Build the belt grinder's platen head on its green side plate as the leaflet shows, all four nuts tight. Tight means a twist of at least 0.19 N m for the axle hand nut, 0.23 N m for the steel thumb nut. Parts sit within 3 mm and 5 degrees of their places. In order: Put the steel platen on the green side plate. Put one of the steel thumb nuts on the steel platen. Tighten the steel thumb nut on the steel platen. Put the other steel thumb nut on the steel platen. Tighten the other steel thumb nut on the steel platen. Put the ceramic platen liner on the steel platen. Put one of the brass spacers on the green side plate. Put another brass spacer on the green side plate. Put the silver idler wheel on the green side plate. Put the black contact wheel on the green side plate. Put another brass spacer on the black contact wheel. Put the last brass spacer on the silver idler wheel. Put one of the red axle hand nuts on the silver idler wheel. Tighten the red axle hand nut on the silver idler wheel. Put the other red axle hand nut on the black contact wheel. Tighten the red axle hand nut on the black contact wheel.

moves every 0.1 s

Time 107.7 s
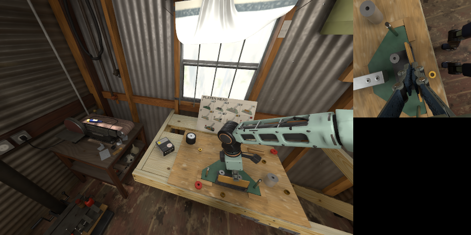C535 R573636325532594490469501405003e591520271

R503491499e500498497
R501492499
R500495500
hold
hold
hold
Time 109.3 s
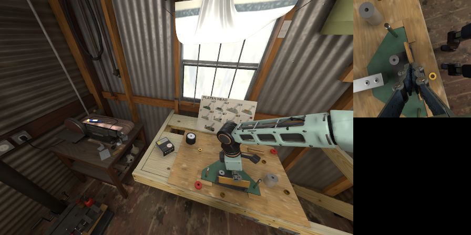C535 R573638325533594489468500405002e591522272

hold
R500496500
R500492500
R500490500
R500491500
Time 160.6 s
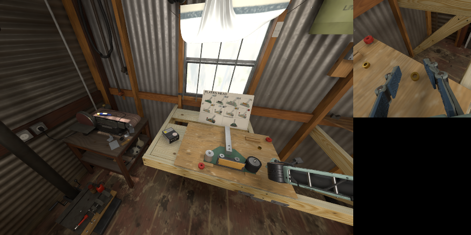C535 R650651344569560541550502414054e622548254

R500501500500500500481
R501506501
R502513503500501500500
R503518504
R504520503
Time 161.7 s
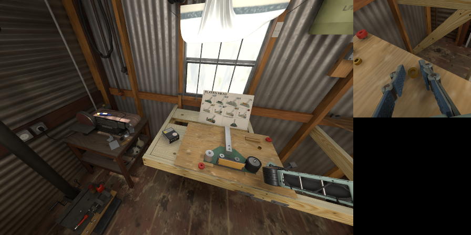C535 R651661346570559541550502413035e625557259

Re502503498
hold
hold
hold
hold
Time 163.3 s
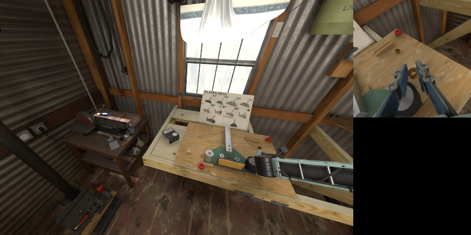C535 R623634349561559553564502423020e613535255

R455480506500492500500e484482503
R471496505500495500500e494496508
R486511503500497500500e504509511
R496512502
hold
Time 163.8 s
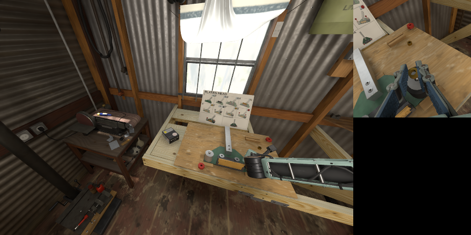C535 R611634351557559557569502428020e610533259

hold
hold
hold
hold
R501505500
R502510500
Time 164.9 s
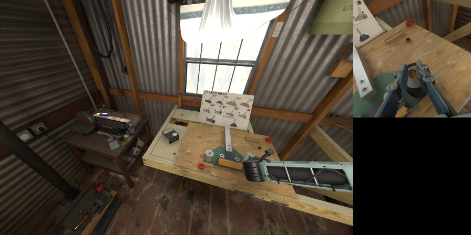C535 R612640351557559557569502428020e613538262

R500510499
R500510500
hold
R500501500
hold
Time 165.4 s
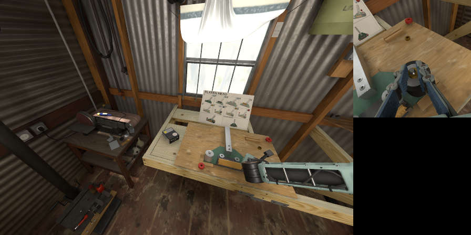C535 R612642351557559557569502428020e614540263

R500501500500500500515
hold
hold
hold
hold
hold
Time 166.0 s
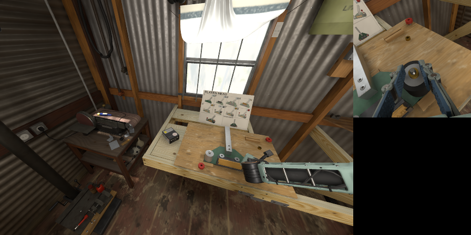C535 R612642351557559557569502428035e614540263

R504491503e498494494
R509483509499500500519e495488489
R521484521499499500500e497492492
R532491533500498501500e502501498
R537498539500498501500e506509504
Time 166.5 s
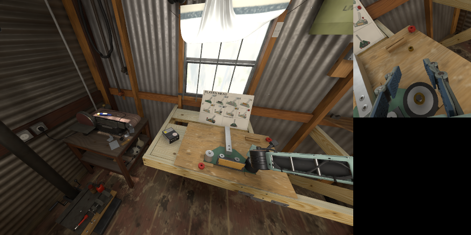C535 R623637362556560557570502429054e613537261

R537503538500498500500e507515509
R535510537500498500500e509521513
R536518536500498501500e511527516
R534523535501498501500e511530517
R531524531501498500500e509531518
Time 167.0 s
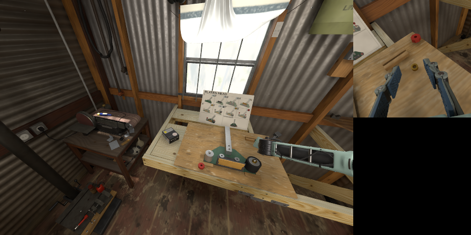C535 R643645382553561558572502431054e618549269

R524521524500498499500e506526515
R516514516
R508507508501499500500
hold
R500500500
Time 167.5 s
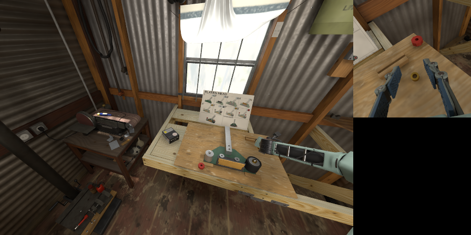C535 R649651388553561559574502432054e619557274

hold
hold
hold
R501507501500500500481
R502515503
R502520504
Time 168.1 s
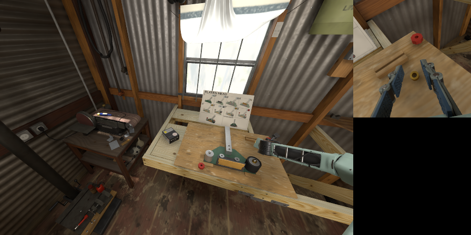C535 R649655388553561559574502432036e620560275

R501520504
R501518503
R501513501499500500500
R500506500
R500502500
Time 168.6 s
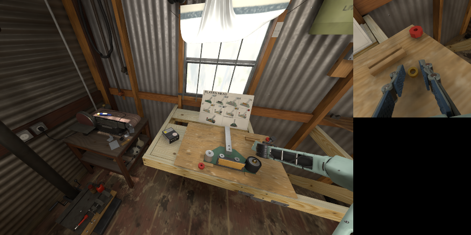C535 R649662389553561559574501432035e620565278

R500502500500500500476
hold
hold
hold
hold
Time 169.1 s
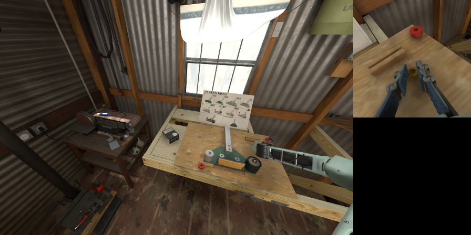C535 R649662390553561559574501432021e620566278

hold
hold
hold
R500490500e500494496
R496478499e498484494
R484469496500499500500e495474492
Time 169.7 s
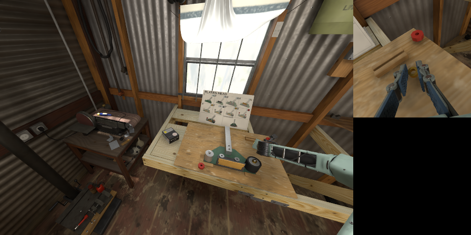C535 R648656389553561559574502433021e620563276

R469469493500497500500e492471492
R458477490500497500500e492475493
R452485488500497500500e492480496
R449489488500496500500e492483498
R449489488499495500500e491484500
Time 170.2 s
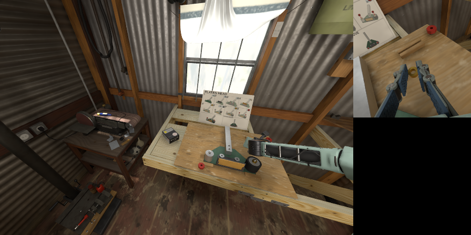C535 R624644383548561563578502438021e616550273

R449489488499496500500e490485502
R449490489500496500500e489486504
R448490488500496500500e488487506
R448488488500496500500e487486507
R448489488499496500500e486487508
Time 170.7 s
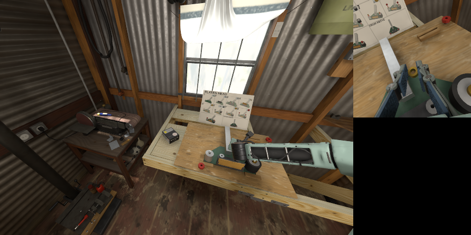C535 R596638377544561566583501444021e610542275

R449489488499496500500e485488509
R448489488500496501500e484489510
R449489489500495500500e483489512
R450489489500496500500e482491513
R449489488500496500500e480491514
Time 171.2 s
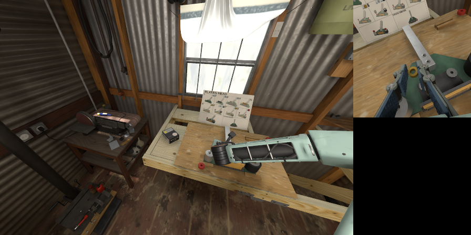C535 R568631371538561569587502451021e601536281

R450492488500496500500e479493516
R453496489500496500500e480497519
R470506493
R487515497
R498512500499499501500
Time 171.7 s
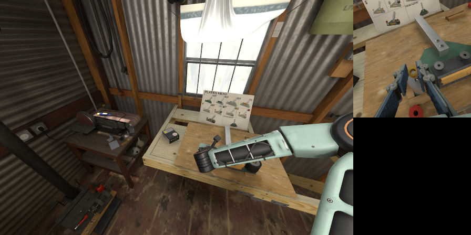C535 R552634367535561571589501455021e592537291

R500504500
hold
hold
R500505499
R500509498
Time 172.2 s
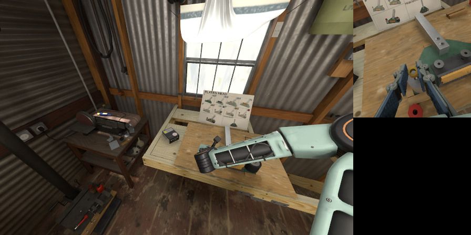C535 R552635366534562571589502455021e593538291

R500510498
R500510499
R501509500
R501509501e502510506
R500509500
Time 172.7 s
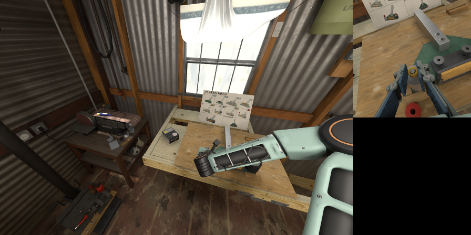C535 R552641366534562571589502455021e593542295

R500508500
R500505500
hold
R500502500500500500500
hold
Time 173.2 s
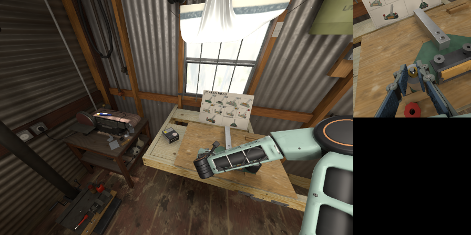C535 R552642366535561571589502455021e593543296

hold
R500502500499500500513
hold
hold
hold
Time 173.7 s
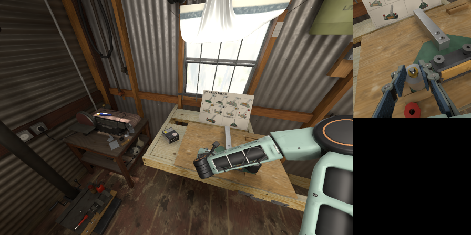C535 R552642366535561571589501455034e593543296

hold
hold
R496492497500502501500
R491483493500506501535
R483484486499511501500e480495511
R476494480499516501500e468506526
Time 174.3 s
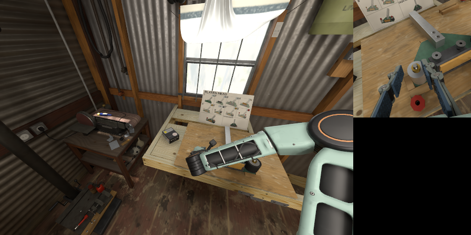C535 R547637362542562566583502445049e588541298

R474515478499518501500e460521538
R475530479499517500500e458533541
R481532484499514500500e465532533
R486524489499510501500e472518520
R493512494e484505508
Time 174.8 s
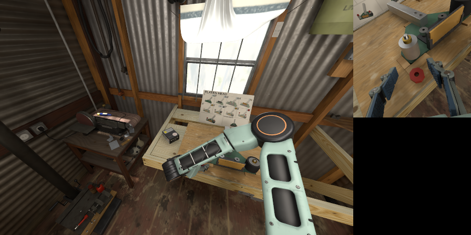C535 R536649353557563553567502426069e570553315

R498504497500501500500
hold
hold
R503506502499500500484
R506512503
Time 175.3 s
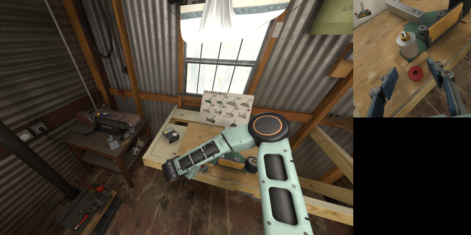C535 R537651353557563552567501426067e568554316

R506516503
R504517502
R502515502e499513505
R500513501e500512504
R500507500500500500500
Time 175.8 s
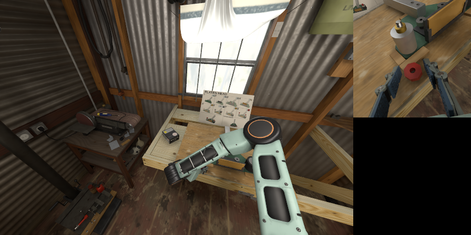C535 R539659354557563552567501426053e568559318

R500502499
hold
R500500500500500500472
hold
hold
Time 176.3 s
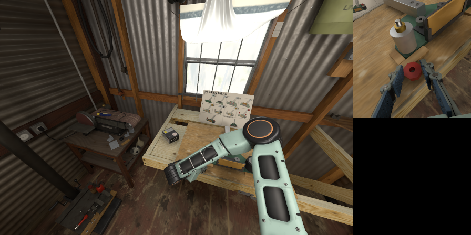C535 R539659354557563552567501426036e568560318

hold
hold
hold
hold
hold
R500488500
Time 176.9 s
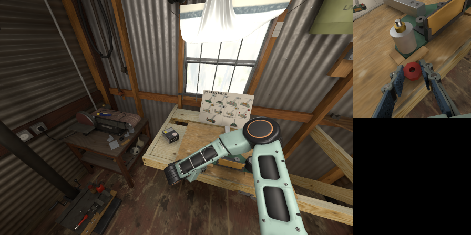C535 R539659354557563552567501426036e568560318

R501475501500499500500
R503462503500496500500e514470483
R506453505500493500500e521463474
R510449508500490500500e526458465
R513453510500487499500e529460458
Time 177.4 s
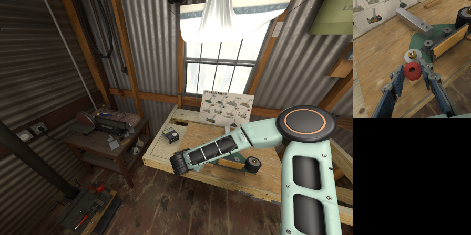C535 R542636357550564559576501435036e577543306

R515464514500484499500e532468457
R517478515500483499500e533480460
R518495516500482500500
R516508515501482500500
R512512511501486500500
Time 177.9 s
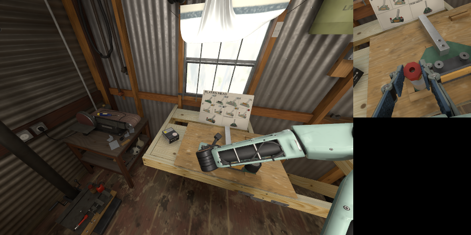C535 R551630365529563572592501462036e594533286

R508511507500491500500
R504506504500495500500
hold
hold
hold
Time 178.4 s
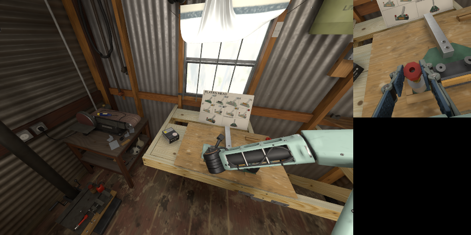C535 R552632366524563574595501468036e598535283

R500506500
R500511500500500501500
R500512501e506512507
R501510500
hold
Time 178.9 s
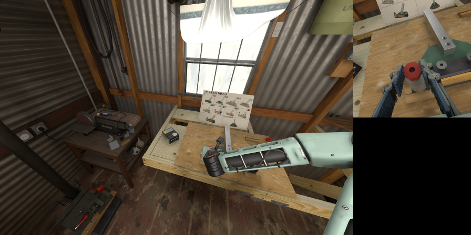C535 R552636366524563574595502468036e600539286

R500503500
hold
hold
R500504500499500500517
hold
R500501501
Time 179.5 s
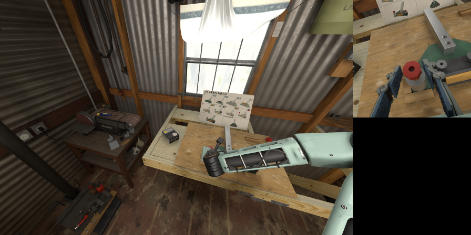C535 R552637366524564573595502468053e600539286

hold
R500499500498500501500
R501500501495500502500
R501499501491500503500
R500499501487500504500
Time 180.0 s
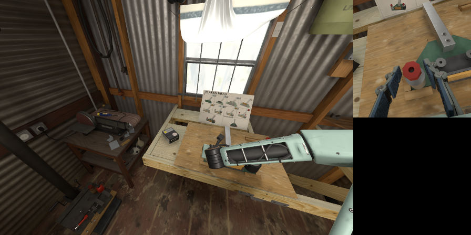C535 R553637366522572566595501468053e599537284

R500498501485500505500
R499498501485500506500e499494493
R500498501484500506500
R500499502484500506500
R500499502484500506500
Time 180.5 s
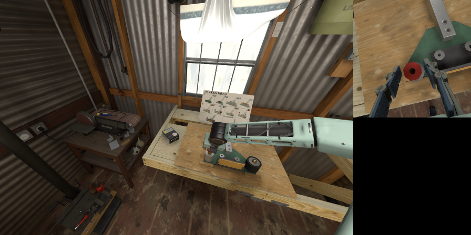C535 R553636367513590542594502467053e599534281

R500500501484500505500
R500499501484500505500
R499500501484500506500
R500500501484500506500
R501500501484500505500
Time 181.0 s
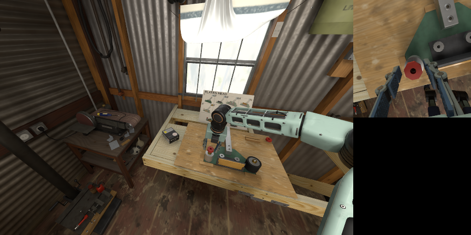C535 R553636368502599513594502467053e600542288

R500500501487500504500
R499501501491500503500
R500500500494500501500
hold
R500500500500500500500
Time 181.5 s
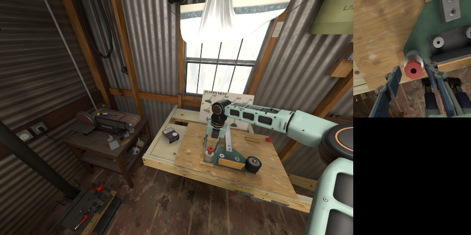C535 R553636368499600499594501467053e599548295

hold
hold
R500500500500500500492
Re503503500
R501500499
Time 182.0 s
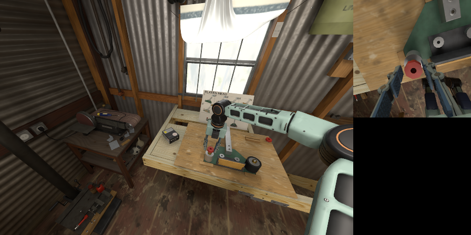C535 R553636368498600500594502467045e599549295

hold
R500501499
hold
R500500499
hold
R500500499
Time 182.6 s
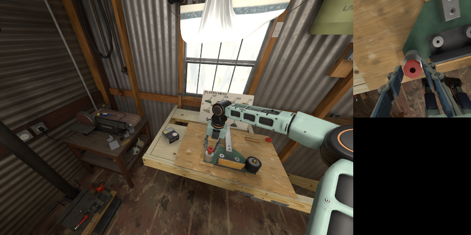C535 R553636367498600500594502467045e600549294

hold
hold
R500500499
R500501499500499500500
R500501499500499500481
hold
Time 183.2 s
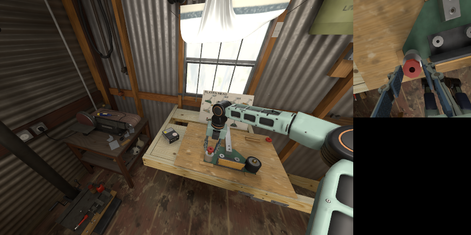C535 R553637367498600500595502468041e600549294

R500500500500501500500
R500499500500509500500
R500499500500520500500
R500499500500534500500
R500499500499546501500e492489498
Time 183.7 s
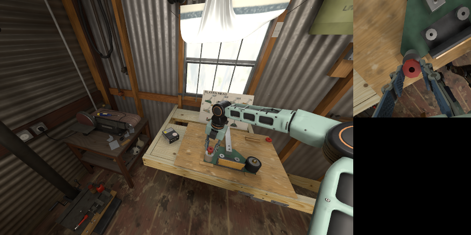C535 R553637367499600500575501434035e598545293

R500499500499551501500
R500499500499552501500
R500499500499552501500e490487498
R500499500499552501500
R501499499499551502500
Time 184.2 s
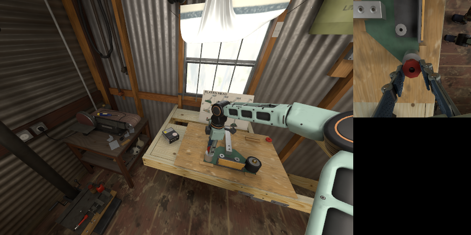C535 R553637367499600500485500401035e591538293

R500499499499553502500
R500499499499552501500e487488498
R500499499499551501500
R500499499499552502500
R500499499499552502500
